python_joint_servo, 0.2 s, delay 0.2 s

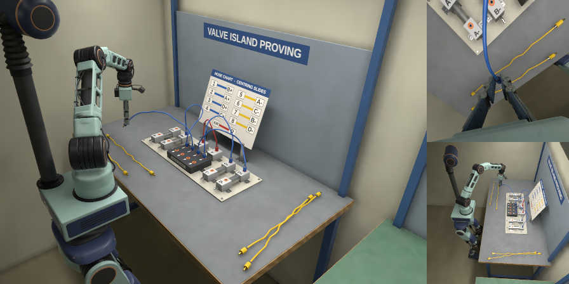R joints -63 45 -18 71 18 67 67, 387 487 172, -6 3 -100, -43 -90 0, 16. Torso joints 420. Base. Camera -257 -981 899, 56 67 -48, 77 -63 2
arm.servo_j([-1.091, 0.792, -0.318, 1.240, 0.313, 1.169, 1.176])
arm.gripper.move(0.016)
torso.move(0.420)
base.move(0.000, 0.000, 0.000)

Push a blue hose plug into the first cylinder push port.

arm.servo_j([-1.095, 0.876, -0.381, 1.096, 0.143, 1.133, 1.078])
arm.gripper.move(0.000)
